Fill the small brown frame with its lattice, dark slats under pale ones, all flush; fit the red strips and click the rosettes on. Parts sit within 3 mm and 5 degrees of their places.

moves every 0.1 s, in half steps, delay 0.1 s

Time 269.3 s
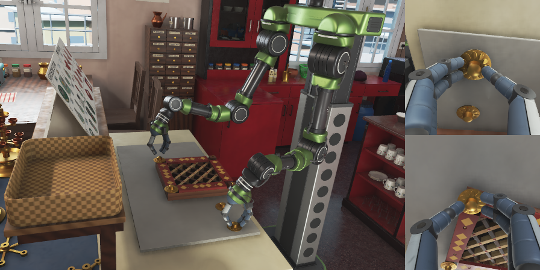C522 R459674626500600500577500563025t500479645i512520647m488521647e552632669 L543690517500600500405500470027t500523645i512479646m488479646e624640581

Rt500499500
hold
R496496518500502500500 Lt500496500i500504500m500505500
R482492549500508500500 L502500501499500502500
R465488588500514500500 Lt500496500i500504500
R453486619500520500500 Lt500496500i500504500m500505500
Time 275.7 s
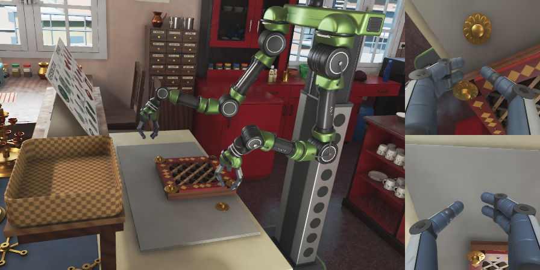C522 R441674670500600500590500543027t500478645i512521647m488521647e543629681 L536678556500600501403500524026t500522645i512479646m488479646e632639582

L481542441498494499500
L490528467
L497514484
hold
hold
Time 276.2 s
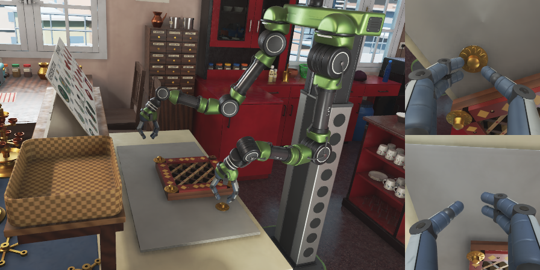C522 R441674670500600500590500543027t500478645i512521647m488521647e543629681 L533684548500600500402500521026t500522645i512479646m488479646e628640581

hold
L503508499
L503520499
L503530499
L502534501
L502526501
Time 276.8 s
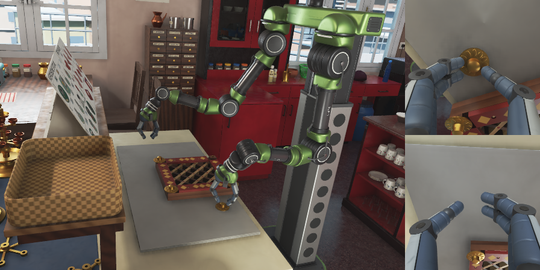C522 R441674670500600500590500543027t500478645i512521647m488521647e543629681 L533688548500600500402500522026t500522645i512479646m488479646e628640582

L502514501
hold
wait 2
Lt500495500i500504500m500504500
L502500501501500503500
Lt500495500
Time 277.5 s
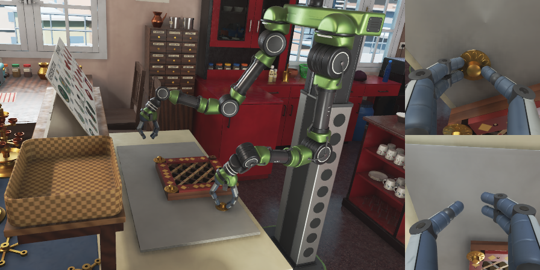C522 R441674670500600500590500543027t500478645i512521647m488521647e543629681 L533690548500600500402500522022t500520645i512481646m488481646e629640582

L503500499500500500500t500495500i500504500m500504500
L503498499t500495500m500504500
L503498499500500500500t500501500i500504500m500504500
Lt500495498i500503499m500503499
Lt500485493i500510496m500510496
